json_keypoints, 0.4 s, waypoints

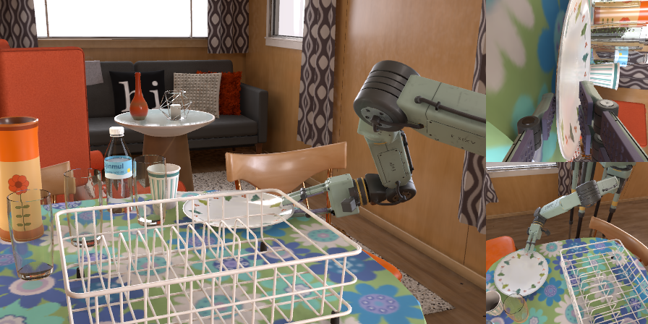R 468 -578 777, 88 -41 -26, 24 -11 97, 24. Camera 1006 504 1200, -35 -90 -26, -93 36 1
{"arm": {"points": [362.8, -529.3, 808.0, 462.8, -575.5, 755.5, 473.2, -580.3, 798.0]}}

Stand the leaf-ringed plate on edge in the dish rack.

{"arm": {"points": [370.3, -532.4, 807.0, 470.1, -578.9, 754.3, 480.6, -583.7, 797.3]}}
